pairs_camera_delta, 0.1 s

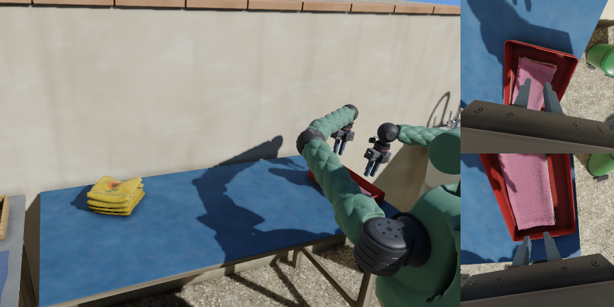R 638 92 1783, -24 88 40, 90 5 44, 26. L 547 -4 1983, -19 94 29, 90 5 43, 26. Base. Camera 1736, 5 -91 -41

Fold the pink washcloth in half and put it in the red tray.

R: position x=-11 y=-6 z=-9 rotation rx=+0.9 ry=+0.8 rz=-1.6 | L: position x=-12 y=-6 z=-8 rotation rx=+0.4 ry=+0.9 rz=-1.8 | base forward=+0 left=+0 turn_left=+0.0
